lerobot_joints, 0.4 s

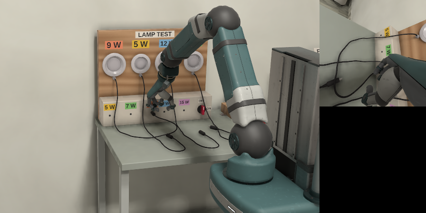R joints 83 25 98 30 -42, 120 -568 861, -40 -1 -92, 63 -73 -26, 21, tips 17 22 106, 17 72 108, 6 44 74. Torso joints 472. Base. Camera 704 1172 1444, -30 -91 -29, -95 30 2
{"j1.pos": 82.9, "j2.pos": 25.2, "j3.pos": 97.5, "j4.pos": 30.3, "j5.pos": -41.5, "grip.pos": 22, "thumb_x.pos": 16.5, "thumb_y.pos": 22.1, "thumb_z.pos": 106.3, "index_x.pos": 16.6, "index_y.pos": 71.9, "index_z.pos": 107.5, "middle_x.pos": 6.5, "middle_y.pos": 43.9, "middle_z.pos": 73.8, "t1.pos": 471.6, "forward.pos": 0.0, "left.pos": 0.0, "turn_left.pos": 0.0}

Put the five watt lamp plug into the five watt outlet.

{"j1.pos": 83.5, "j2.pos": 21.5, "j3.pos": 104.9, "j4.pos": 22.3, "j5.pos": -25.2, "grip.pos": 22, "thumb_x.pos": 16.5, "thumb_y.pos": 21.8, "thumb_z.pos": 106.1, "index_x.pos": 16.3, "index_y.pos": 71.7, "index_z.pos": 107.4, "middle_x.pos": 6.5, "middle_y.pos": 43.9, "middle_z.pos": 73.9, "t1.pos": 471.6, "forward.pos": 0.0, "left.pos": 0.0, "turn_left.pos": 0.0}
